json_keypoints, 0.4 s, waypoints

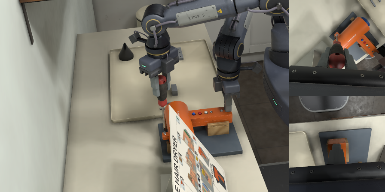R 345 101 859, 0 0 -100, 0 100 0, 0. L 557 173 1011, 0 -1 -100, -78 -63 0, 31. Base. Camera 617 1322 1810, -1 -81 -58, -99 7 -9
{"right": {"points": [344.8, 101.0, 978.8, 344.7, 91.4, 858.8, 344.6, 111.4, 858.9]}, "left": {"points": [557.1, 173.7, 1130.7, 537.0, 156.8, 1010.9, 576.8, 189.2, 1010.6]}, "base": [0.0, 0.0, 0.000]}

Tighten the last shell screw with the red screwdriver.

{"right": {"points": [344.8, 100.9, 978.0, 344.7, 91.2, 858.0, 344.6, 111.2, 858.1]}, "left": {"points": [556.4, 172.6, 1126.4, 548.9, 165.4, 1006.4, 564.2, 178.2, 1006.4]}}
